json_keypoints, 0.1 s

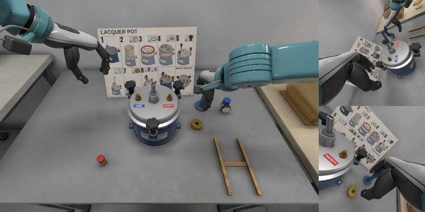R 505 -144 927, 0 1 -100, 100 4 0, 59, tips 15 11 124, 21 85 126, 4 85 125. L 499 177 1033, 0 0 -100, -71 70 0, 42, tips 15 -18 125, 21 -75 125, 4 -75 125. Base. Head 0 50. Camera 177 0 1280, 64 0 -77, 0 -100 0
{"right": {"points": [505.2, -144.9, 1046.9, 465.4, -145.5, 927.0, 544.5, -142.4, 926.8], "thumb": [15.2, 10.7, 124.3], "index": [21.1, 84.8, 125.5], "middle": [4.2, 85.0, 125.2]}, "left": {"points": [499.6, 177.3, 1153.1, 477.2, 198.4, 1033.1, 521.5, 155.0, 1033.2], "thumb": [15.3, -18.2, 124.6], "index": [21.4, -75.1, 125.3], "middle": [3.9, -75.3, 125.1]}, "base": [0.0, 0.0, 0.000], "head": [-0.002, 0.873]}

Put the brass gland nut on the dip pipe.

{"right": {"points": [504.9, -152.2, 1008.9, 465.2, -152.9, 888.8, 544.8, -151.8, 888.9], "thumb": [15.0, 9.7, 124.3], "index": [20.9, 84.2, 125.5], "middle": [4.2, 84.5, 125.2]}, "left": {"points": [500.0, 177.3, 1152.8, 477.5, 198.5, 1032.7, 521.8, 155.1, 1032.8], "thumb": [15.2, -18.3, 124.5], "index": [21.8, -75.6, 125.3], "middle": [3.5, -75.5, 125.1]}, "base": [0.0, -0.1, 0.000]}
